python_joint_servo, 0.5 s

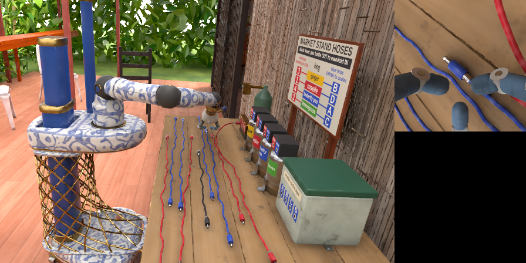R joints 40 84 79 97 122 -48 -47, 549 210 45, 1 62 -78, 0 -78 -62, 26, tips 0 -21 132, 18 10 133, -18 10 132. Torso joints 500. Base. Camera 383 -1339 606, 7 93 -36, 100 -4 7
arm.servo_j([0.701, 1.473, 1.374, 1.696, 2.123, -0.837, -0.820])
arm.gripper.move(0.026)
arm.move_thumb(0.000, -0.021, 0.132)
arm.move_index(0.018, 0.010, 0.133)
arm.move_middle(-0.018, 0.010, 0.132)
torso.move(0.500)
base.move(0.000, 0.000, 0.000)

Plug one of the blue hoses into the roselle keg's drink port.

arm.servo_j([0.673, 1.520, 1.393, 1.630, 2.150, -0.925, -0.951])
arm.gripper.move(0.030)
arm.move_thumb(0.000, -0.023, 0.132)
arm.move_index(0.020, 0.011, 0.133)
arm.move_middle(-0.020, 0.011, 0.132)
